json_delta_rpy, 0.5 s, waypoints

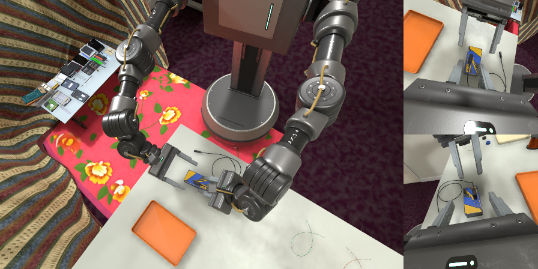R 695 21 855, 1 89 -46, 100 -1 1, 80. L 706 93 879, 0 -71 -71, -100 1 -1, 34. Camera 790 176 1578, -32 -22 -92, -42 91 -8

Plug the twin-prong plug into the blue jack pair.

{"right": {"position": {"x": -0.8, "y": -33.4, "z": 59.2}, "rotation": {"roll": 0.2, "pitch": -0.2, "yaw": 0.5}}, "left": {"position": {"x": -0.2, "y": 39.3, "z": 47.5}, "rotation": {"roll": -0.2, "pitch": 0.0, "yaw": -0.2}}}
